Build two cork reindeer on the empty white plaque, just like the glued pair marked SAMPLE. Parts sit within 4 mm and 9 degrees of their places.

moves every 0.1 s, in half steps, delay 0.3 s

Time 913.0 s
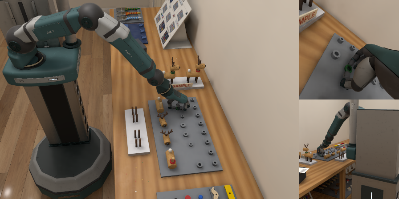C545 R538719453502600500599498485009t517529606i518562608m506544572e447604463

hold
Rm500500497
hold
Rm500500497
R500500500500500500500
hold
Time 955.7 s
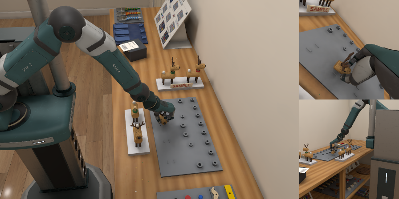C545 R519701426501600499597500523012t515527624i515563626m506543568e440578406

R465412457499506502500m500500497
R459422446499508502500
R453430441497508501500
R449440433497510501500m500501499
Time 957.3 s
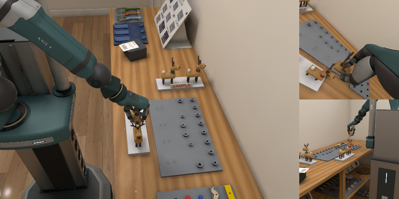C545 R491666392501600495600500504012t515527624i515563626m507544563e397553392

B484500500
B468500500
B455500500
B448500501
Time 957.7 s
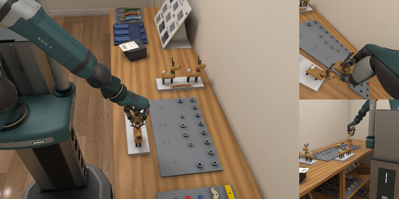C545 R491666394500600495600500504012t515527624i515563626m507544563e397553394

B447500501
B454500500
B467500500
B483500500
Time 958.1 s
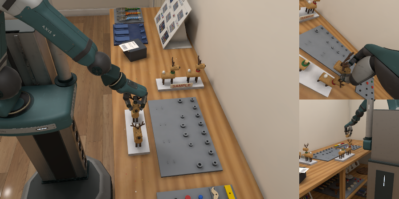C545 R489665413501600495600500505012t515527624i515563626m507544563e395553415

R500500496
hold
hold
hold
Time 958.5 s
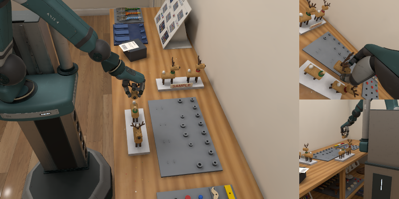C545 R488665424501600495600500505012t515527624i515563626m507544563e394553424

hold
hold
R500520507498496499500
R500544516498492499500
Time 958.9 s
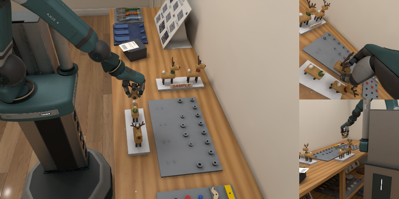C545 R488665424501600495600500505012t515527624i515563626m507544563e394553424

R500560516498492499500
R500566512498494499500
R498558508
R498544503
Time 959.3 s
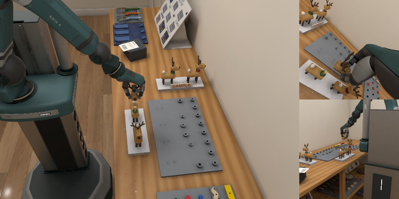C545 R488673426501600493600499509012t515527624i515563626m507544563e400555424

R499522502
hold
R499500502
hold
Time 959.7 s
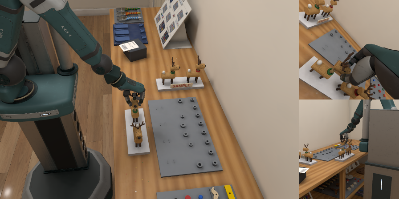C545 R488683427502600493600499510012t515527624i515563626m507544563e408558424

R500502500
R500504500
R500508500
R500512500
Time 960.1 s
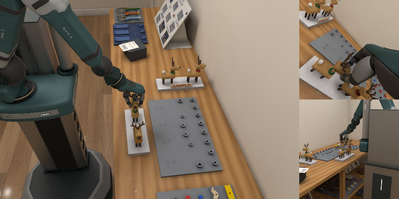C545 R488683428502600493599499510012t515527624i515563626m507544563e408558424

R500512500
R500510500498498499500
R500510500496494500500
R501510503493490500500
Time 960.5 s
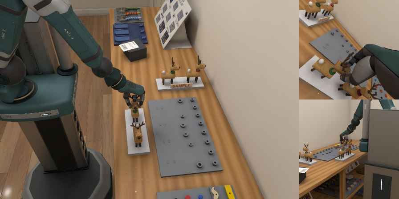C545 R488685428502600493599499510012t515527624i515563626m507544563e410559424

R501508505493488500500
R502506508493488500500
R501504505496492500500
R501506503
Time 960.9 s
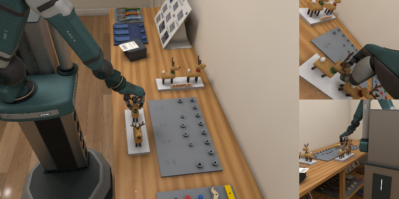C545 R488687428502599490599500515012t515527624i515563626m507544563e412560425

hold
hold
hold
R497500498503504499500
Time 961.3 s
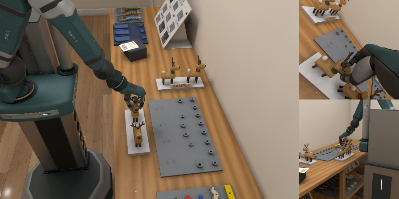C545 R488688429503599487598500520012t515527624i515563626m507544563e413560425

R496502495505510499500
R497502494507512500500
R499502495507512500500
R500500496504508500500
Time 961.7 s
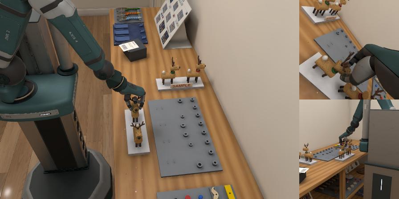C545 R488688428503599488598499518012t515527624i515563626m507544563e413560425

R499500497
hold
hold
Rt500510498i502490497
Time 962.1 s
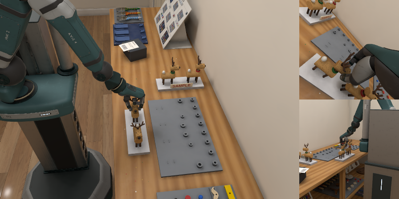C545 R488689428502600492599499511012t515527624i515563626m507544563e413560424

Rt500503499i501497499
Rt500499500i500501500
Rt500497500i499503500
Rt500495500i499505500
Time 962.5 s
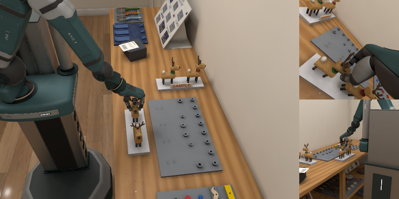C545 R488689428502600492599499511013t515526624i515563626m507544563e413560424

Rt500484500i500518499m500501504
Rt500488500i500515500m500499504
Rt500494500i500510500m500500506
Ri500502500m500500506
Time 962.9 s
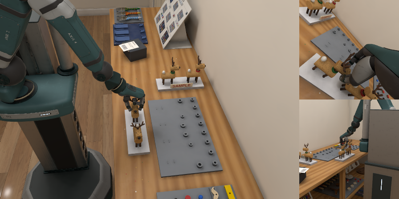C545 R488689428502600492599499511019t515522624i515568626m507544563e413560424

Rm500500506
Rm500499505
hold
R500496500
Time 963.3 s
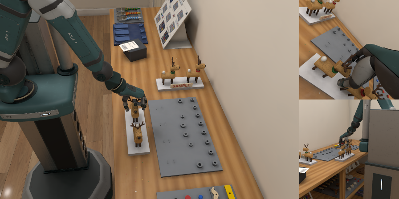C545 R488689428502600492599499511034t515513624i515581626m507544570e413560424

R500482493500502500500
R502464485500504500500
R502446476500506500500
R503432474500508500500
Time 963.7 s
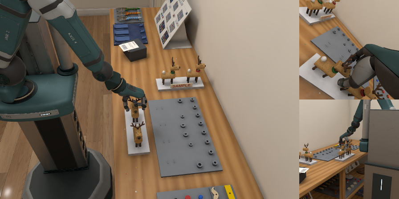C545 R488687427502600492599499510034t515513624i515580626m507543574e412560424

R502418489500504500500
R501408510500498500500
R500416528500492500500
R501432535500490500500
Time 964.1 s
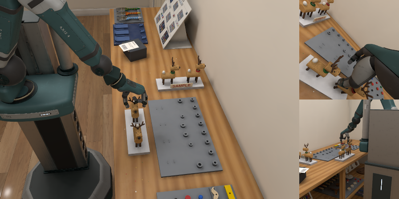C545 R488676423502600493600499506034t515513624i515581626m507543574e400555423

R502450536500490500500
R501466531500492500500
R500482521
hold
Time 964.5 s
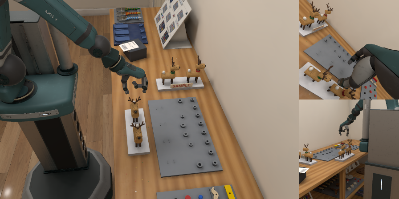C545 R488659429503600492599498512034t515513624i515581626m507543574e389552424

R501500503
hold
hold
hold
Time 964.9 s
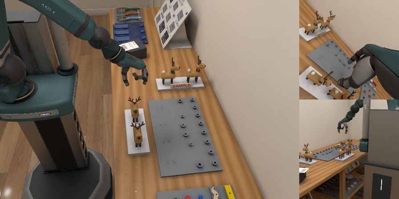C545 R488656432503600493599498514034t515513624i515581626m507543574e387552425

hold
hold
hold
hold
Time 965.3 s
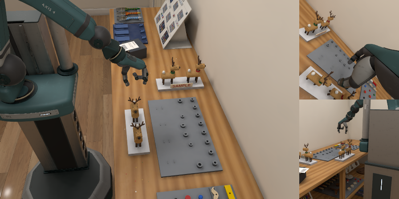C545 R488656432503600493599498514034t515513624i515581626m507543574e388552425

hold
hold
hold
hold
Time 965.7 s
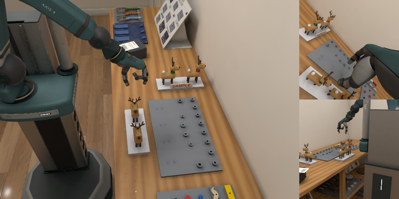C545 R488656432503600493599498514034t515513624i515581626m507543574e388552425

done
